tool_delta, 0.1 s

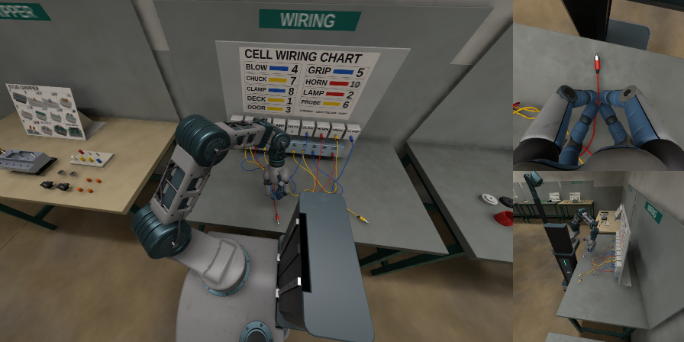R 84 647 381, 4 95 -29, -75 22 62, 10, tips 0 -15 157, 14 0 157, 0 15 157, -14 0 157. Base. Head -83 52. Camera 736, 0 78 62, 100 0 0

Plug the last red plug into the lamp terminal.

R496501521505503492501t500500500i500500500m500500500r500500500 B500500500
